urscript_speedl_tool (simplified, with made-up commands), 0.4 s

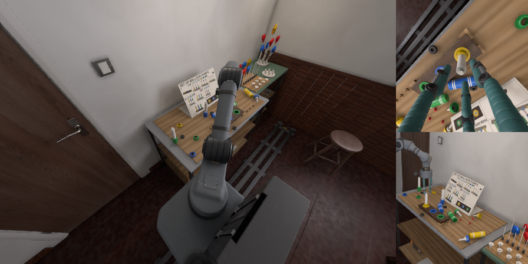R 186 662 732, 1 100 2, -72 2 -70, 48. Base. Camera 848, 0 78 63, 100 0 0

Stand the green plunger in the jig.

speedl(in_tool([-0.064, 0.159, -0.072, 0.00, 0.03, 0.00]), a=5)
rq_move(155)
set_base([0.000, 0.000, 0.000])
